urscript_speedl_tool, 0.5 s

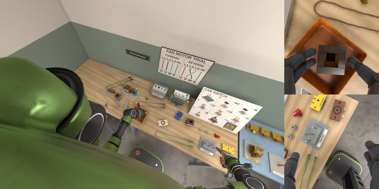R 501 786 -1, 23 97 12, 12 10 -99, 126, tips 0 -75 146, 12 74 147, -12 74 147. L -21 926 380, -2 93 38, 100 -1 7, 62, tips 0 40 145, 12 -39 146, -12 -39 147. Camera 983, 0 85 53, 100 0 0

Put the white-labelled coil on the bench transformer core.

speedl(in_tool([0.000, 0.000, 0.000, 0.00, 0.00, 0.00]), a=5) # right
rq_move(0) # right
set_thumb([0.000, 0.000, 0.000]) # right
set_index([0.000, 0.000, 0.000]) # right
set_middle([0.000, 0.000, 0.000]) # right
speedl(in_tool([0.009, 0.138, -0.117, -0.06, 0.00, 0.16]), a=5) # left
rq_move(122) # left
set_thumb([0.000, 0.000, 0.000]) # left
set_index([0.000, 0.000, 0.000]) # left
set_middle([0.000, 0.000, 0.000]) # left
